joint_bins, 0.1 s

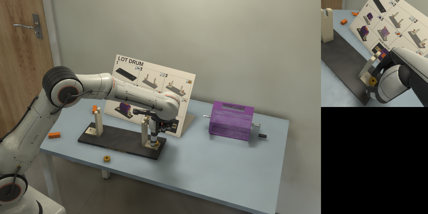R joints 26 33 90 27 61 -99, 662 -149 76, -11 9 -99, 84 54 -4, 20, tips 21 37 177, 21 95 178, 9 62 105, -14 57 94, -30 55 84. Torso joints 414. Base. Camera -356 -853 1116, 68 45 -58, 56 -83 1

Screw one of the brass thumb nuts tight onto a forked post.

127 134 120 125 133 125 38 128 128 128 128 128 128 128 128 128 128 128 128 128 128 128 128 128 128 128
